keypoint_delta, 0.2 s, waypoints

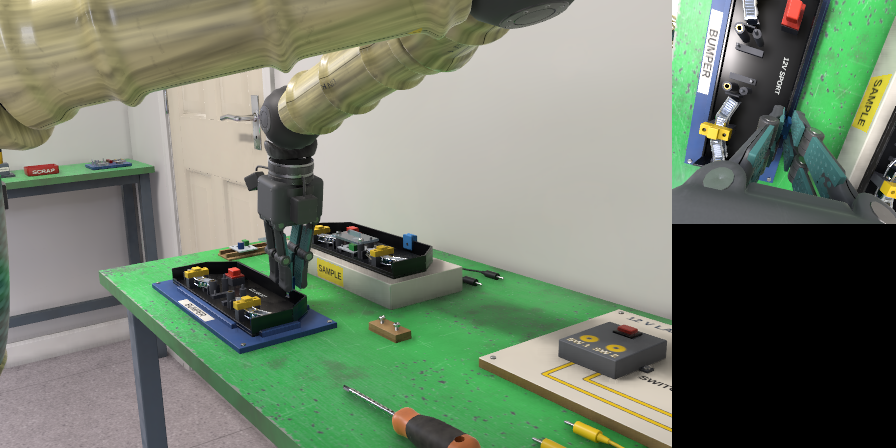R -82 294 976, -8 99 13, 84 0 54, 11. Camera 350, -1 22 97, 100 4 0

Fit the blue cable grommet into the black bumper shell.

R495502509511502488504503483
